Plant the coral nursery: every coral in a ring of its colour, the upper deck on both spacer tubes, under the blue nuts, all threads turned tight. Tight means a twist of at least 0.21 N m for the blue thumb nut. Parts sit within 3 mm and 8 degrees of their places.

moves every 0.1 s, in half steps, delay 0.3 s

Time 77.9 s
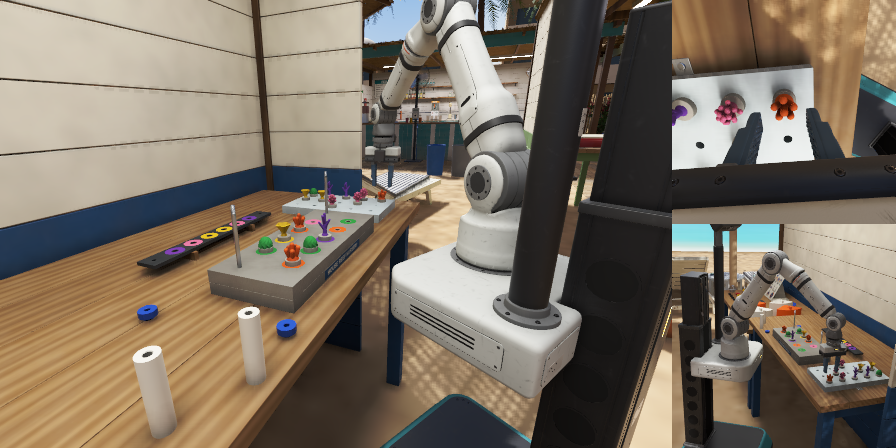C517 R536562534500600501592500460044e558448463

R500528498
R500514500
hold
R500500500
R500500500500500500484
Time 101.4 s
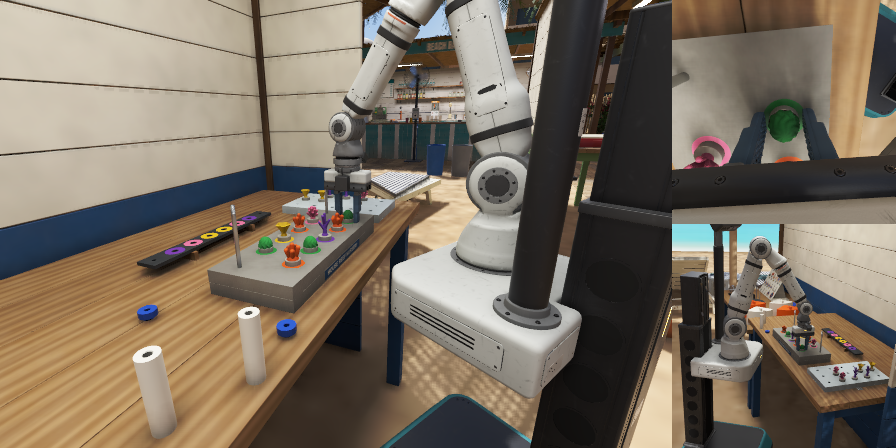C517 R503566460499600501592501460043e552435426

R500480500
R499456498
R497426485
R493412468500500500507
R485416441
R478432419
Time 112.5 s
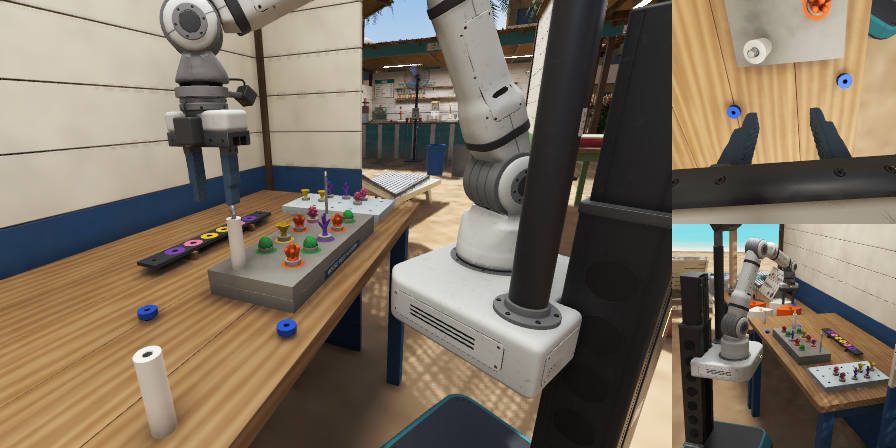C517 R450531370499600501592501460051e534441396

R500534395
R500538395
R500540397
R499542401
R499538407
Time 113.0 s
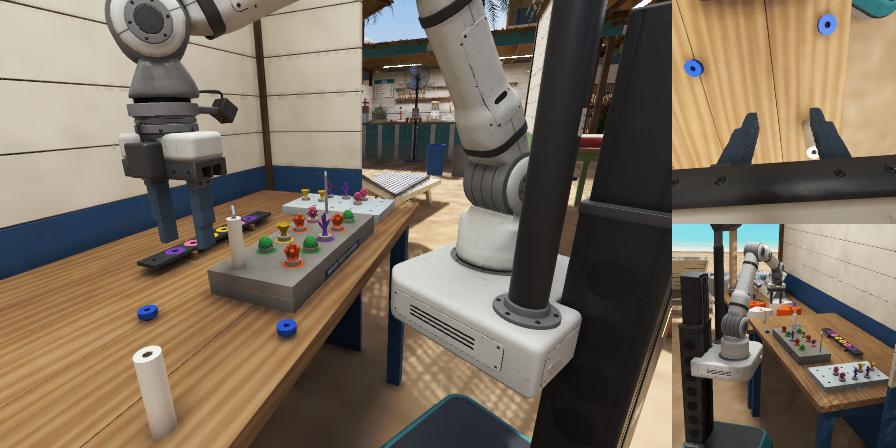C517 R450538345500600501592501460051e528446386

R499530426
R500520449
R500510473
hold
hold
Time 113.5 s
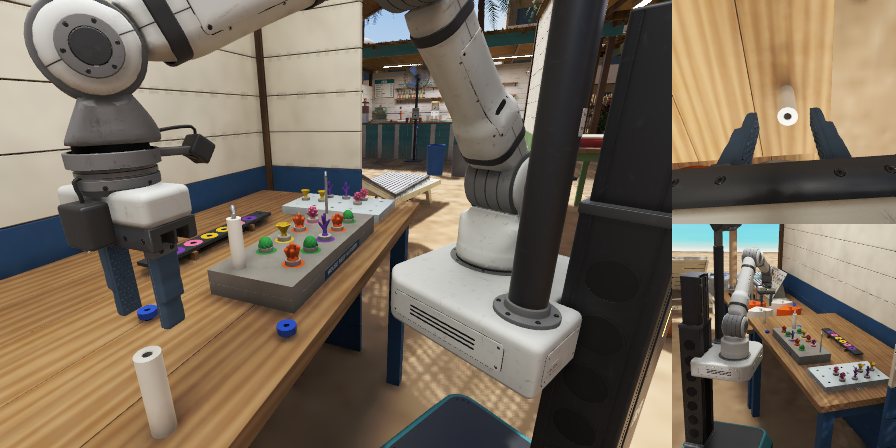C517 R449547321500600501592501460051e521457370

R500500502
hold
hold
R498516500
R496534499
R496550499
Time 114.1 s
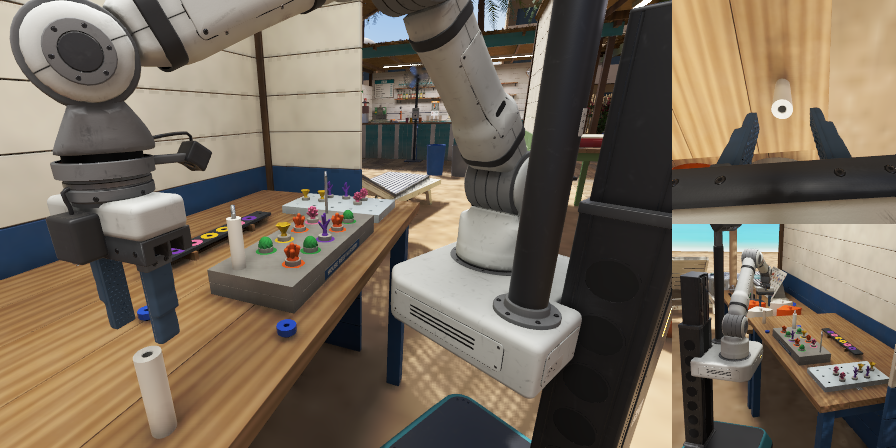C517 R449548320499600500592501460051e521457370

R498554501
R500546502
R500534500
R502516500
hold
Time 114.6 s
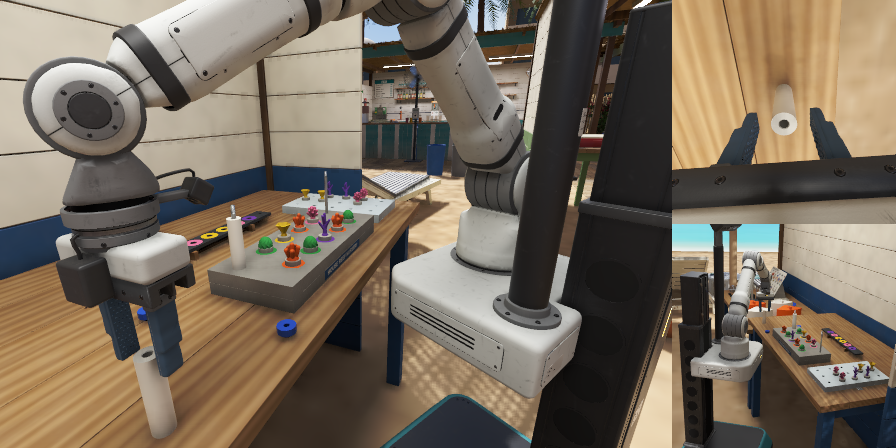C517 R448558320500600500592500460051e518460368

R500500500
R500500500500500500467
hold
hold
hold
hold
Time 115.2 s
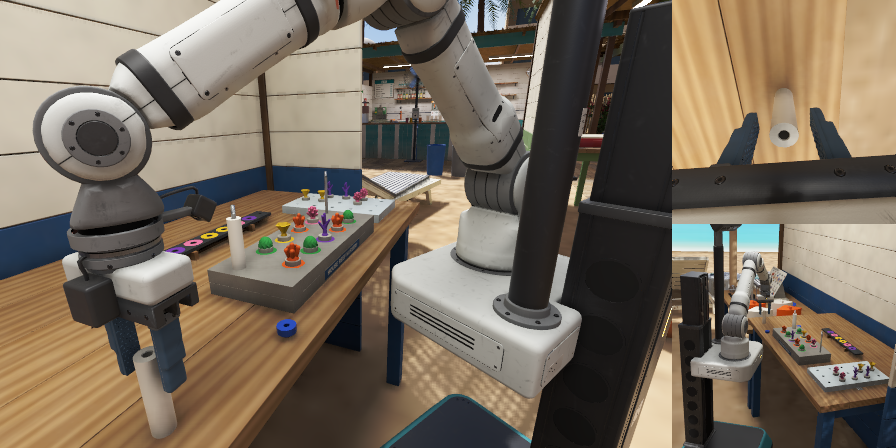C517 R448562320500600500592500460050e517462367

hold
hold
hold
R500500500500500500492
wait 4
R500478502
R502454511
R509430533
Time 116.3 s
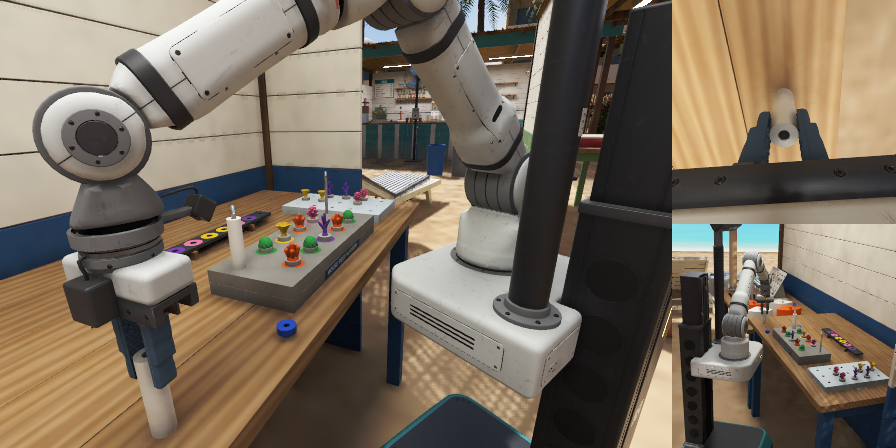C517 R448562320500600500592501460025e517462367

R515422559
R520428583
R524442598
R526458607
R528468609
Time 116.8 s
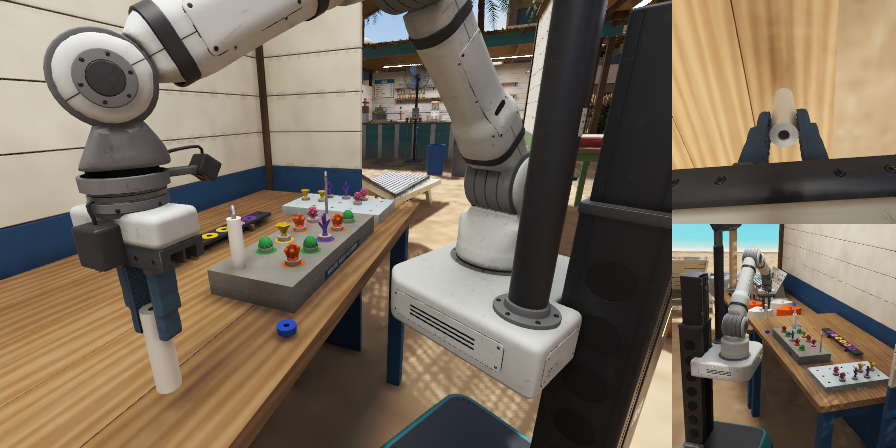C517 R450547328499600500592501460025e524451377

R527474611
R527476613
R528478616
R529478614
R527478613
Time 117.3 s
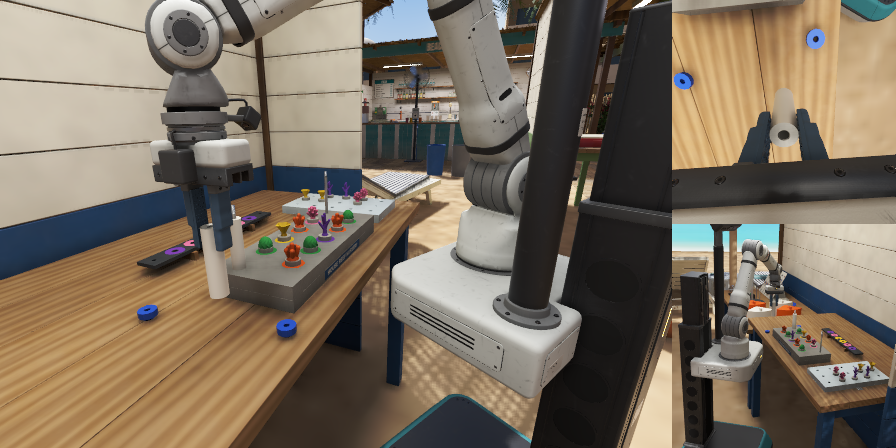C517 R458538357499600500592500460025e537440393

R527478613
R527478613
R527478613
R527478613
R526478615
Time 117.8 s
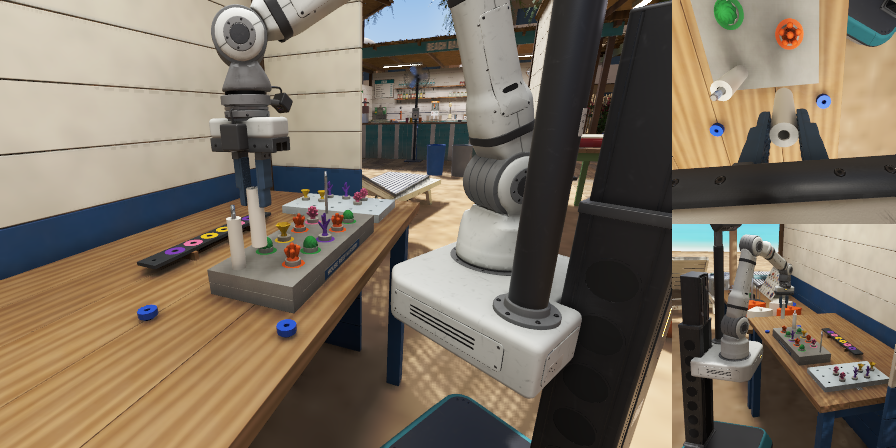C517 R465532386499600500592500460025e550434404

R526478615
R527478613
R527478613
R526478615
R526478615
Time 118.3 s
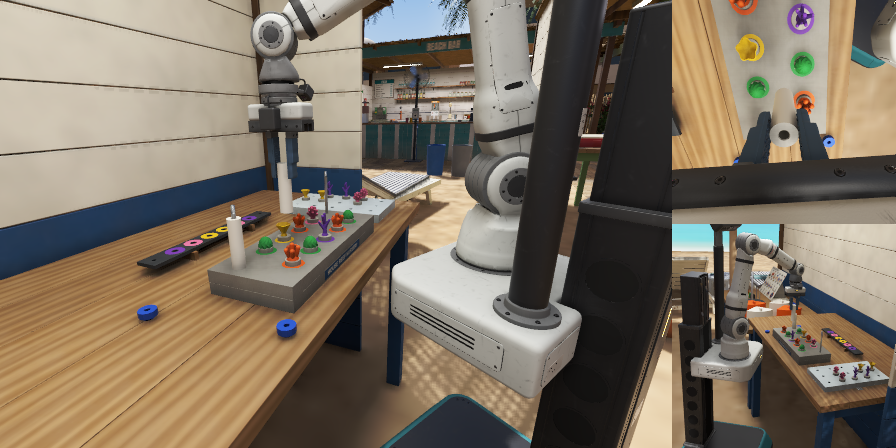C517 R472527413500600500592500460025e558432410

R526478615
R524478615
R524478615
R524480615
R526480615
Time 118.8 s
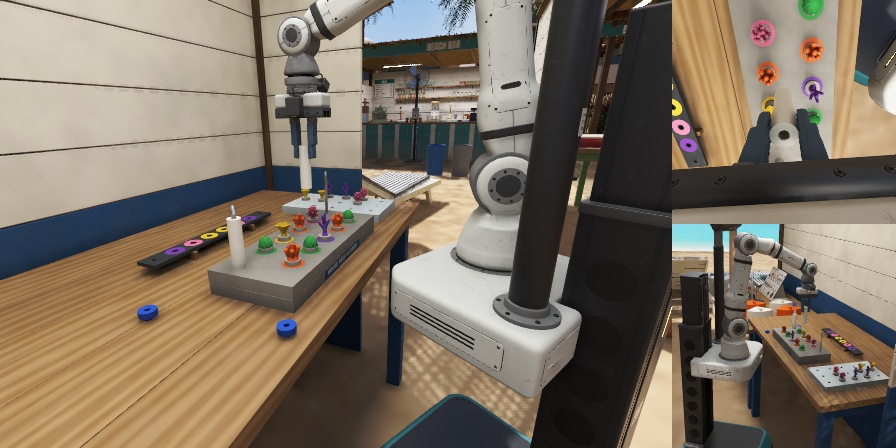C517 R481521446500600500592500460025e563432415

R523480604
R520482589
R512488562
R508494537
R503498515
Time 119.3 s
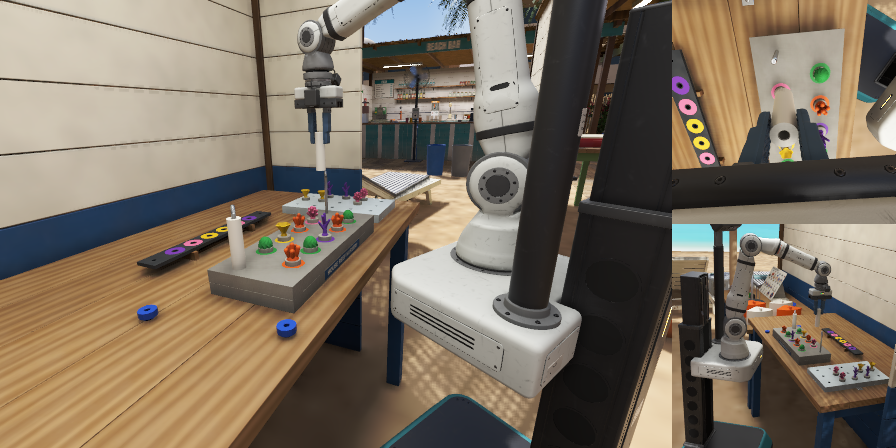C517 R488516474500600500592500460025e560433421

hold
hold
hold
R499514498
R499530498
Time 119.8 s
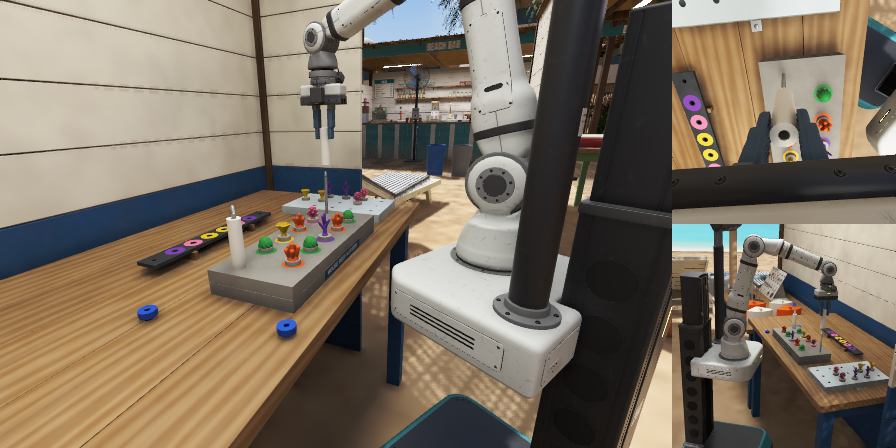C517 R489515481500600501592500460025e559433423

R498534500
R500532500500500502500
R500546500
R500562500
R500574500
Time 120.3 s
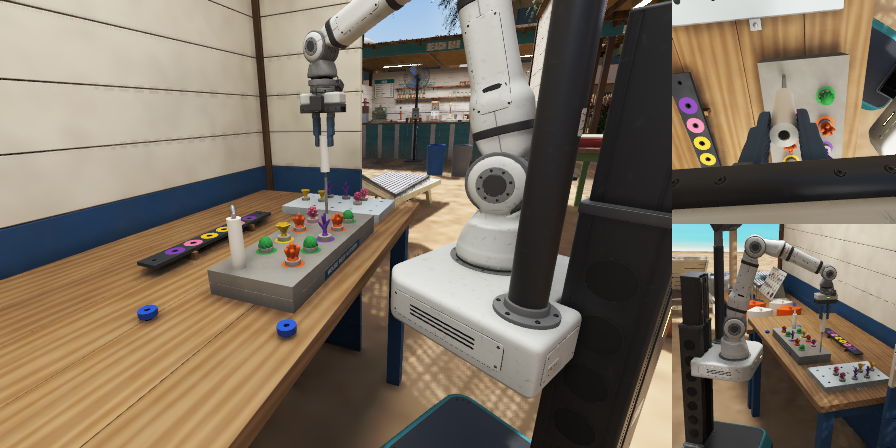C517 R489521480500600501592500460025e558434424

R500580500
R500578500
R498574500
R500560500
R500540500
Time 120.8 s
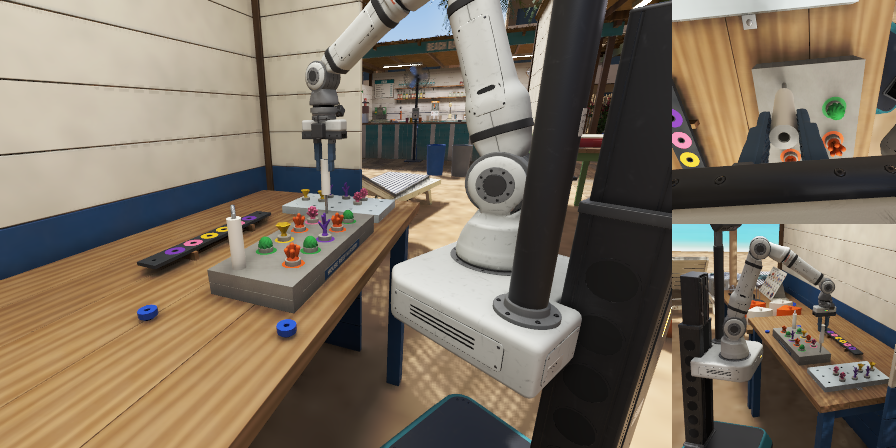C517 R489538480499600501592501460025e554435427

R500520500
hold
hold
R500500500
R500500500500500500517
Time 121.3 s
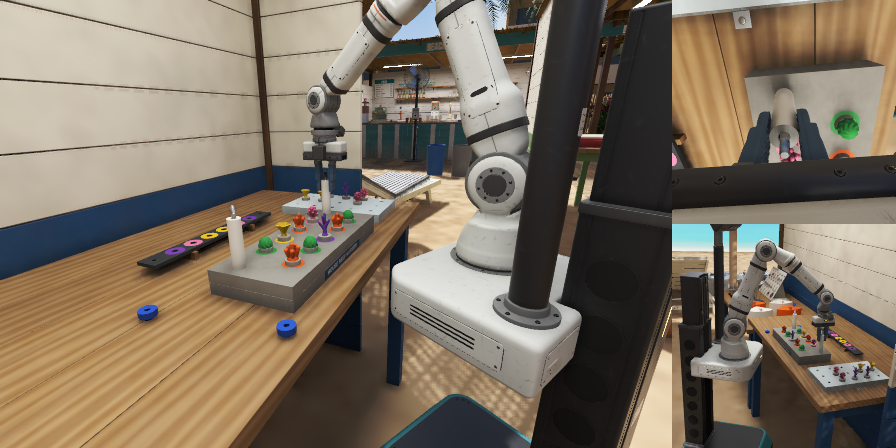C517 R489550480499600501592501460025e548437432

hold
hold
hold
hold
hold
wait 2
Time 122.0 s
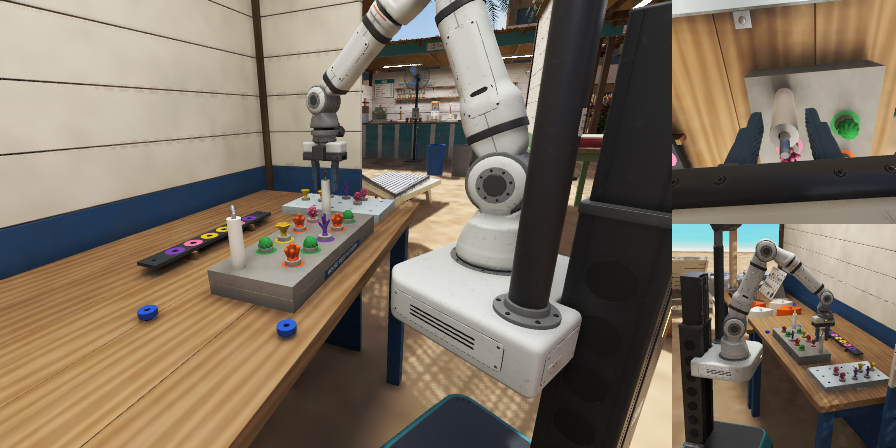C517 R489550480499600501592501460042e548437432

R500480500
R498458500
R491432496
R479416493500500500534
R458420488
R437438481
R413470476
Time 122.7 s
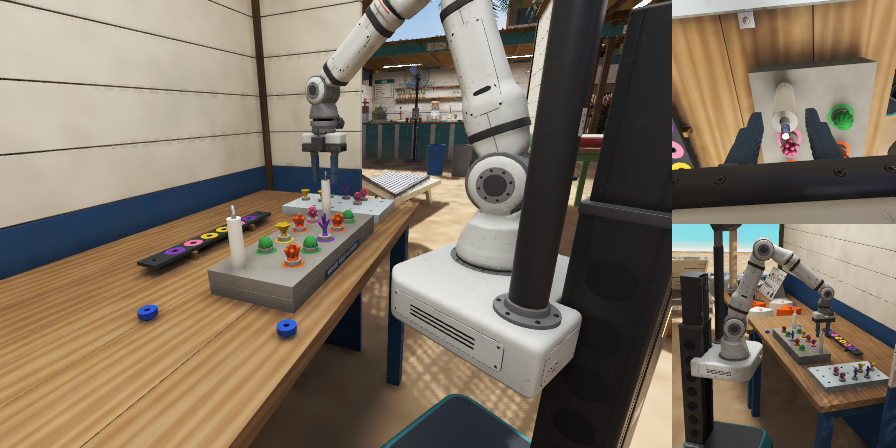C517 R488539480499600501592501460042e552435428

R402498471
R398520470
R400534470
R404544471
R408550472
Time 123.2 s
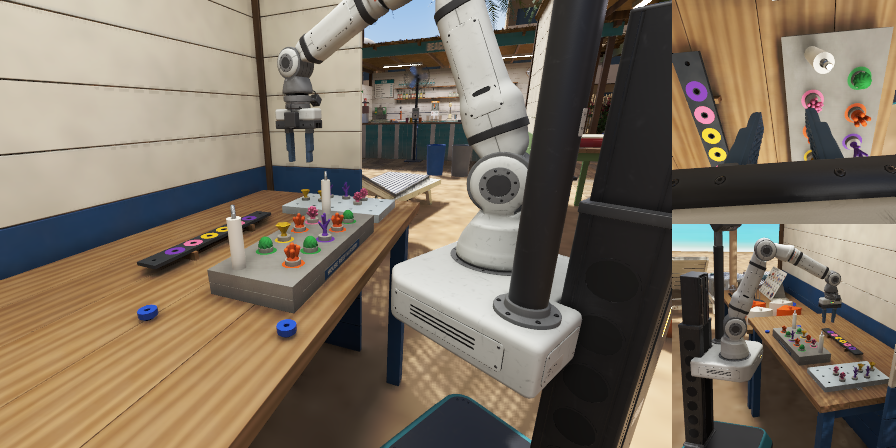C517 R470529475500600501592501460042e544438428

R409554475
R409556475
R411558475
R414560474
R418560474
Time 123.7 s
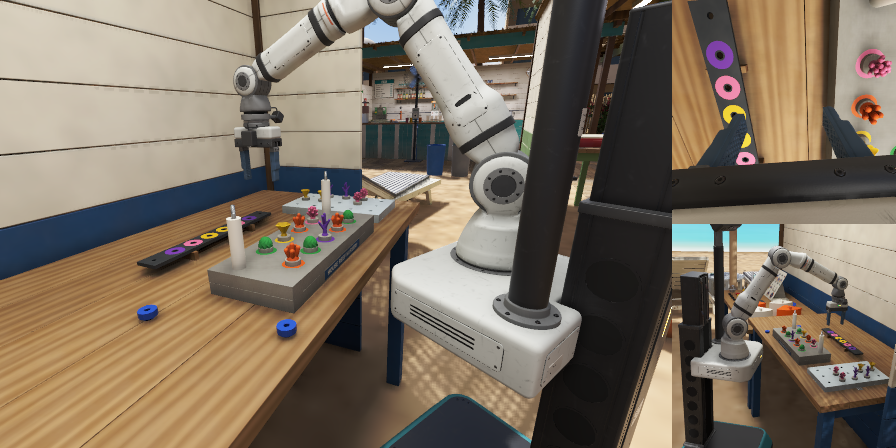C517 R445540468500600501592500460076e524448432

R423558478
R439546481
R458532488
R479514493
R492504498
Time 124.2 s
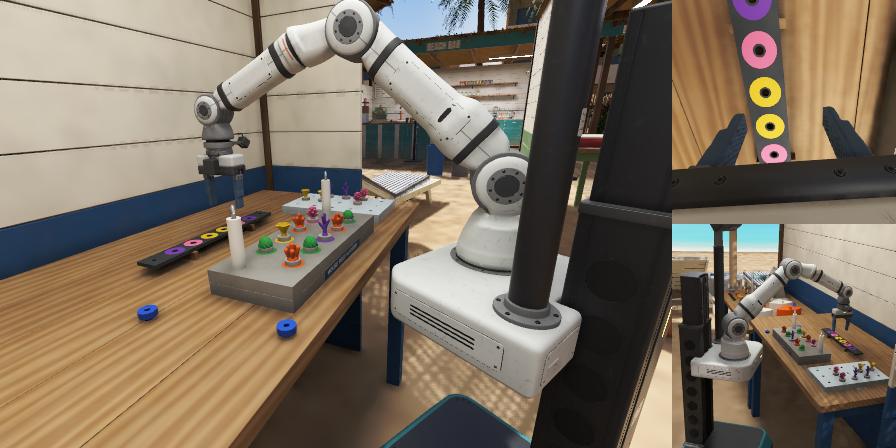C517 R421557461500600501592500460076e503467433

hold
hold
hold
hold
hold
hold
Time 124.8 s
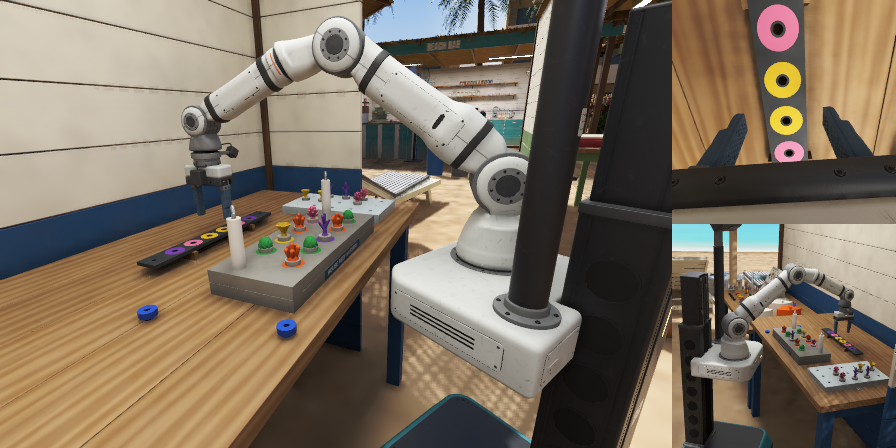C517 R417560460499600501592501460076e500469433

R502518500
R502538500
R500560498
R500566498
R500558498
R500538500
R502520500
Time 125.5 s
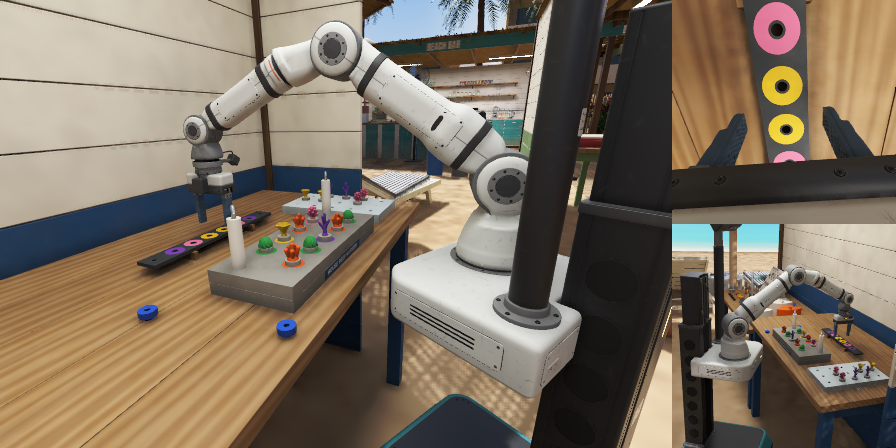C517 R417569460499600500592501460076e498473433

hold
hold
R500498500500500500468
hold
hold
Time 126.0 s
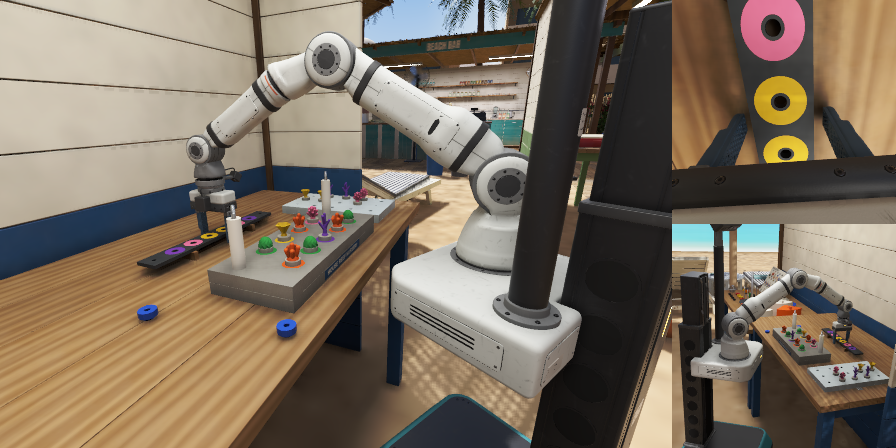C517 R417576460499600500592501460076e496475434

hold
hold
hold
hold
hold
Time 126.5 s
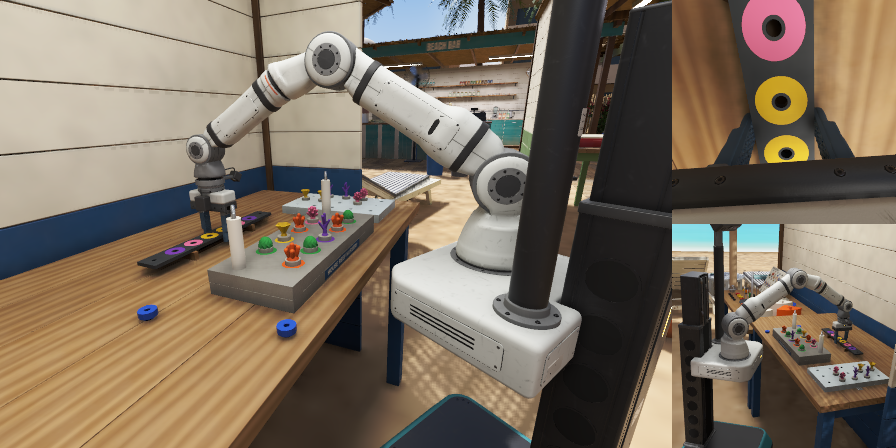C517 R417576460499600500592501460054e496475434

R500484500
R500464500
R502434499
R509412496
R523400489
R539400482
R557410476
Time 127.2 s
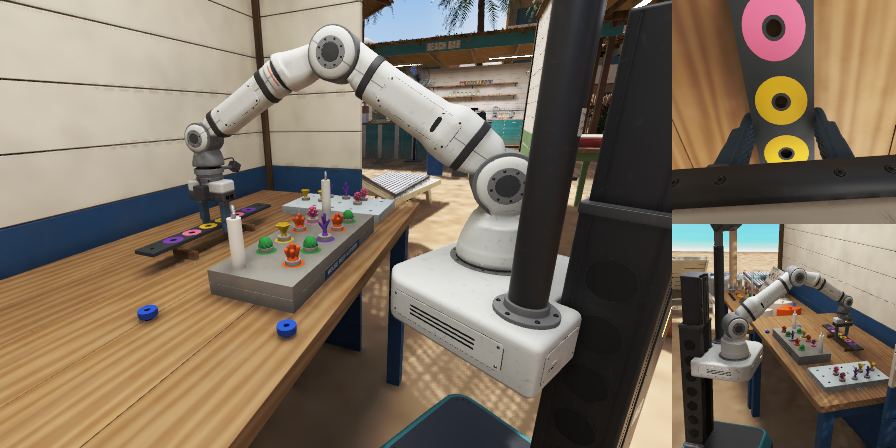C517 R418565460499600501592501460054e500470433

R570422471
R582438464
R589450461
R594462458
R598470459
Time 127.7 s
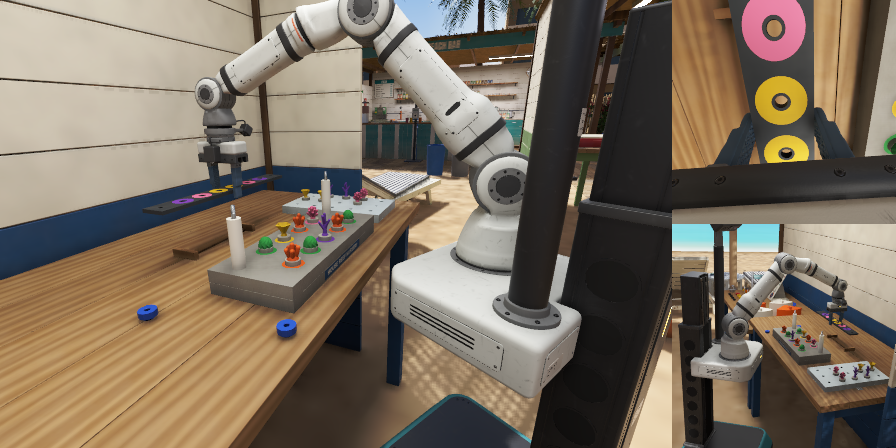C517 R431545454499600501592501460054e513455428

R598476457
R598482457
R587488461
R573492470
R548496480
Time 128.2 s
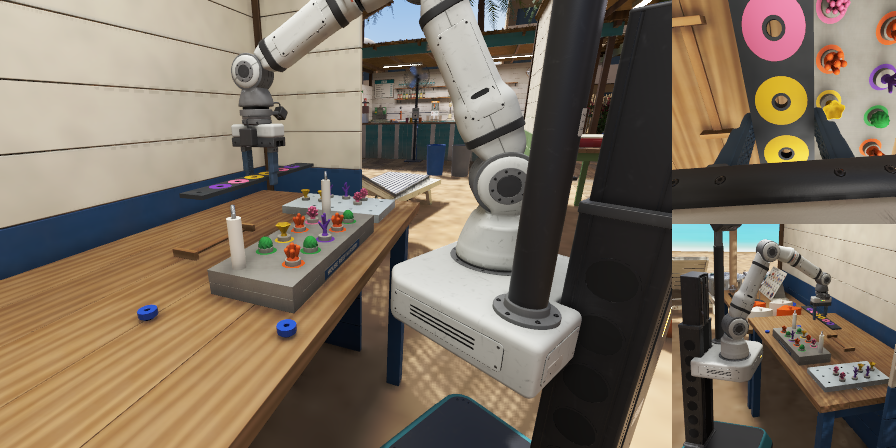C517 R458536442499600501592501460054e540438419

R527498488
R512498494
hold
hold
R500500500
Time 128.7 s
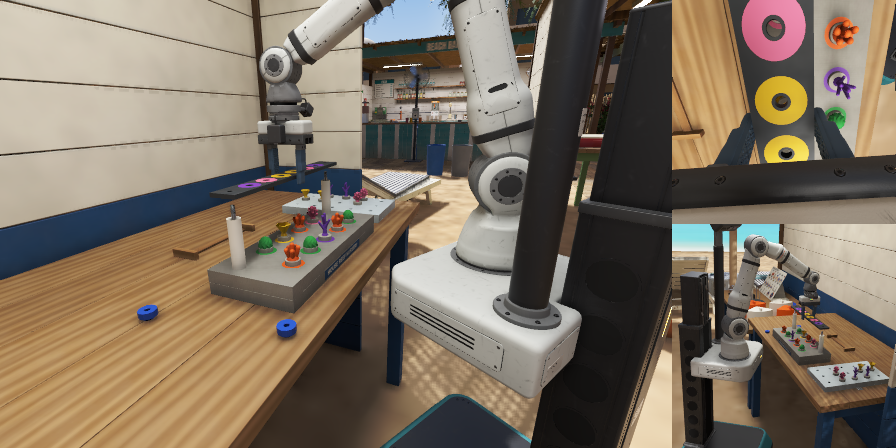C517 R470535437499600501592501460054e550434416

hold
R500510500
R500520498
R500526498
R500524500
R500522500
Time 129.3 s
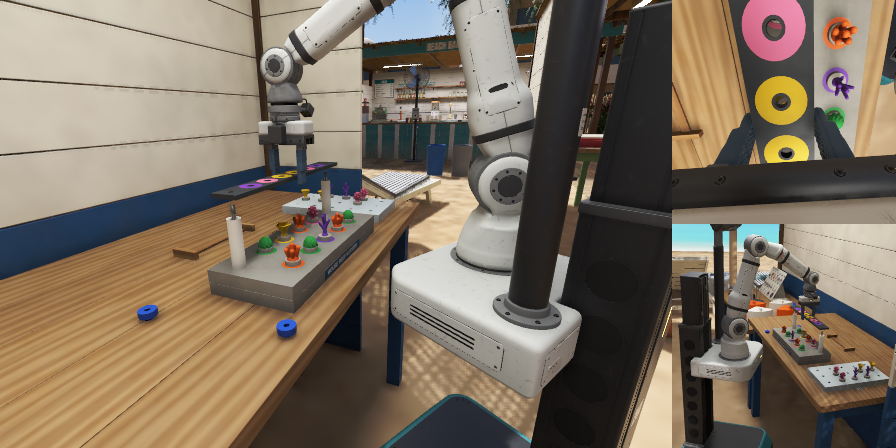C517 R470536437499600500592501460054e550434416

R500520500
R500520500
R500520500
R502512500
hold
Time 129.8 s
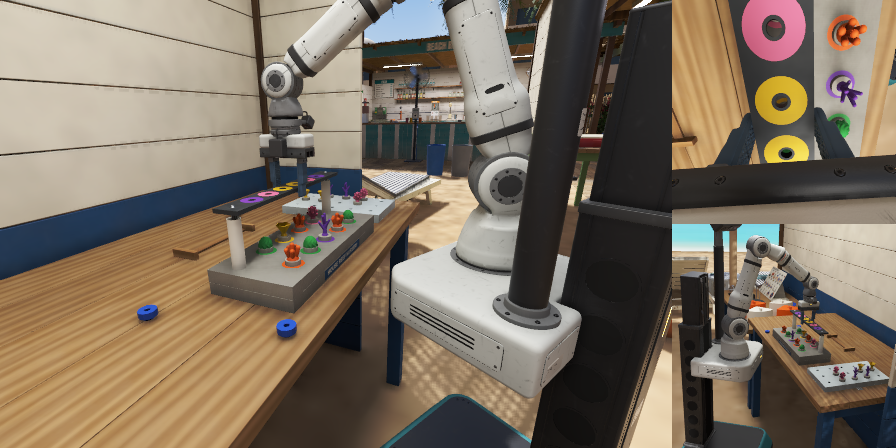C517 R470543437499600500592501460054e547435417

R500502500
hold
R500504500500500500514
hold
hold
hold
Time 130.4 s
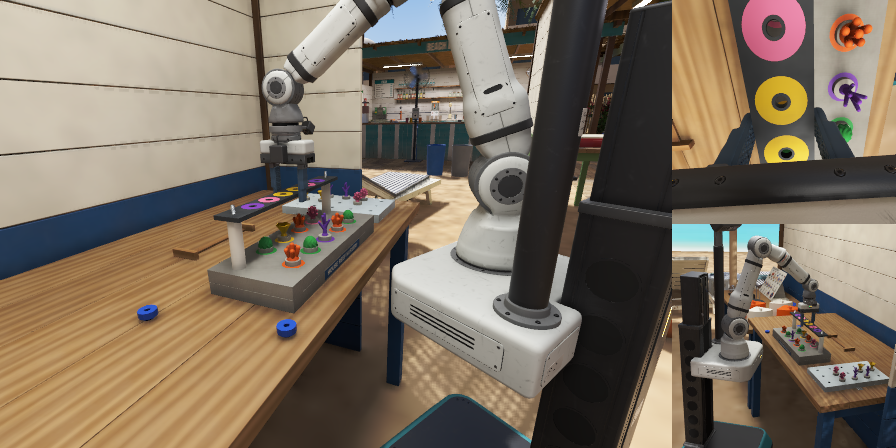C517 R470545437499600500592501460054e546436417

R500498500
hold
hold
hold
R500480500
R497458497
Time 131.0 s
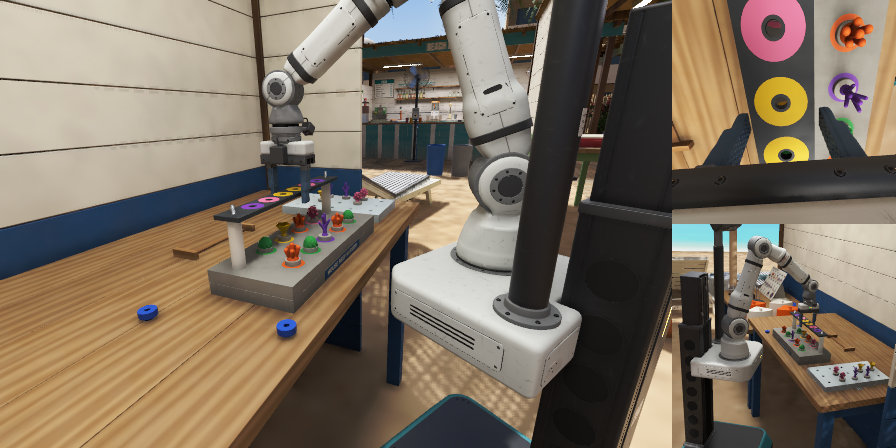C517 R470546437499600500592501460068e545436417

R486434490500494500500
R470428481498486500482
R445442462498474500500
R426466448500464500500
R417494435500458500500
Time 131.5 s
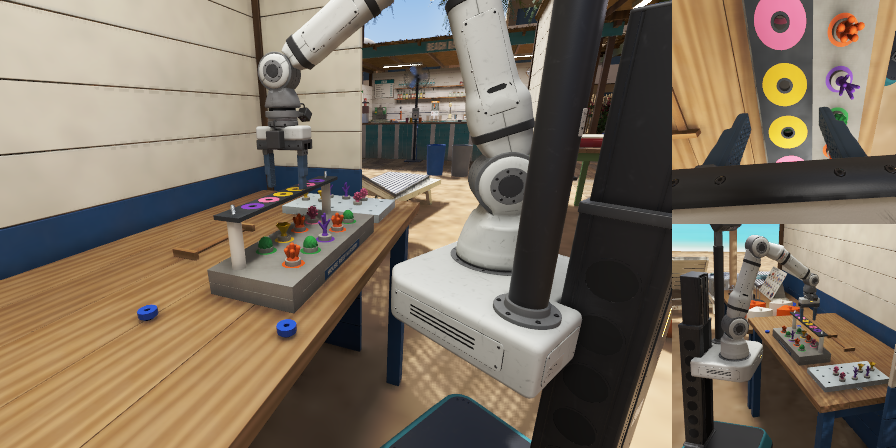C517 R467534435499600500593501464066e549435415

R416514429500456500500
R421530426500456500500
R424538422500456502500
R430542422500458502500
R437544419500458502500
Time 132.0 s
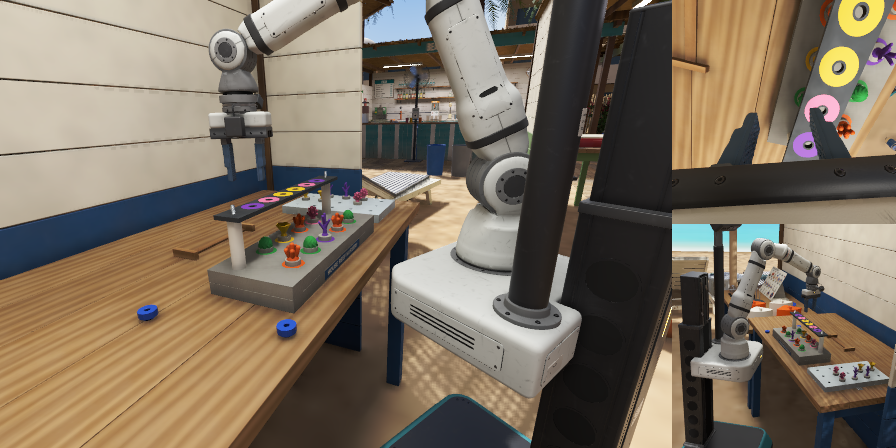C517 R446532418500600500600500500050e533441412

R441550418500458502500
R446552415500460502500
R450552414500460500500
R453554413500460500500
R459554414498462501500
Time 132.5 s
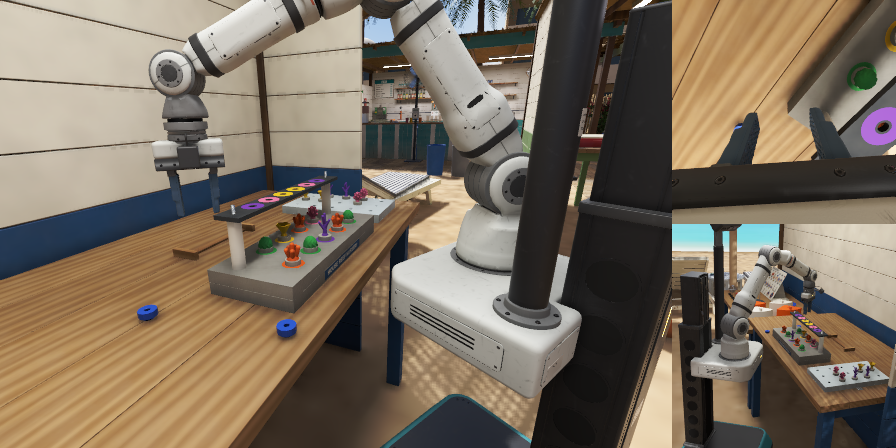C517 R431543399499600500594500534050e519449406

R464552418498464501500
R472540434500472502500
R482528453500480500500
R491514475
hold
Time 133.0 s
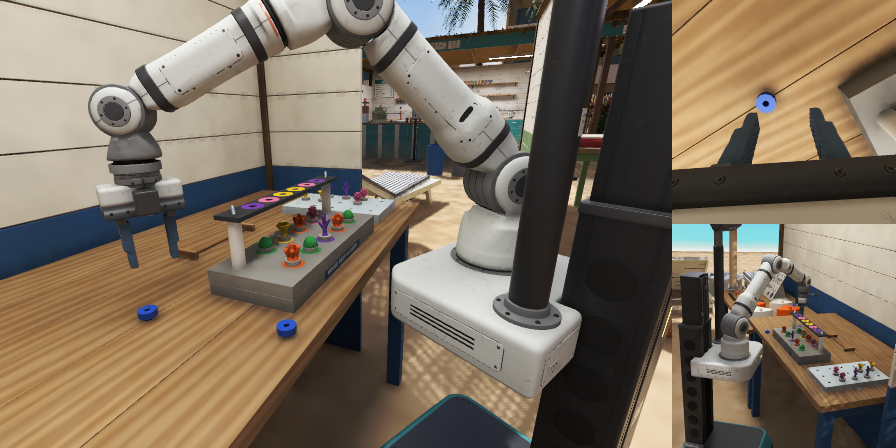C517 R419558376499600500575500566050e503464393

R500500500500500502500
hold
hold
R498520500
R494542499
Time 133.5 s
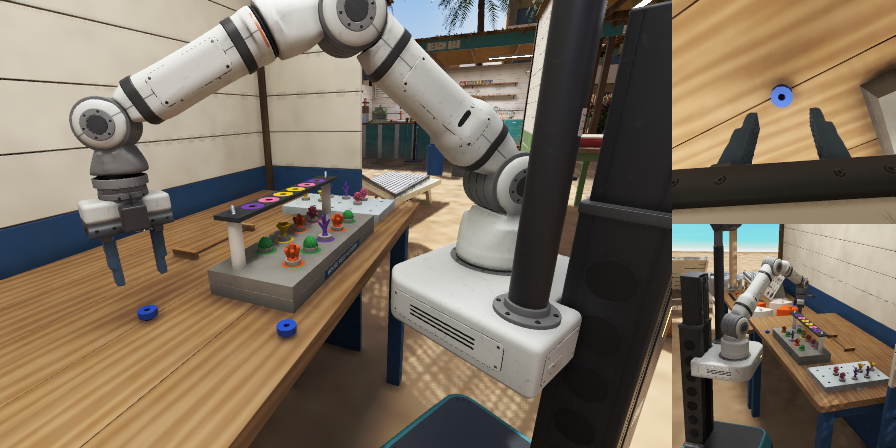C517 R417560373499600500572501569050e502466392

R496564499
R496570499
R500562502
R500542500
R502520500
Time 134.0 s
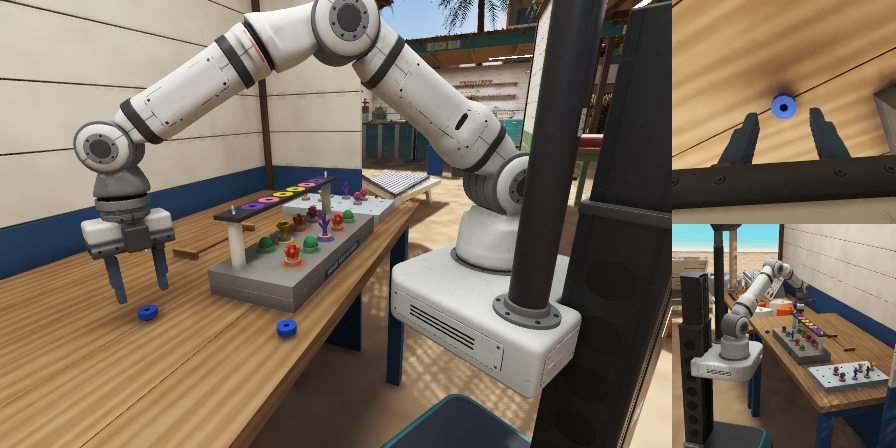C517 R417571372499600500572501569050e498471391

hold
R500500500
R500500500500500500471
hold
hold
hold
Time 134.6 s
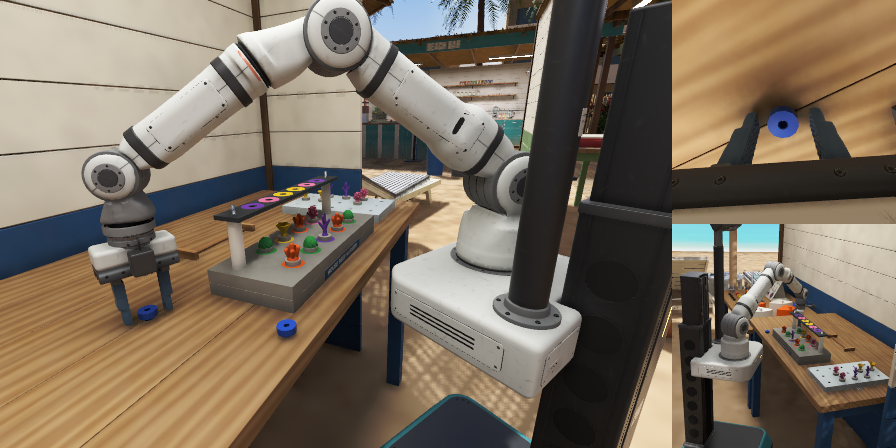C517 R417577373499600500572501569050e496473390

hold
hold
hold
R500498500500500500492
hold
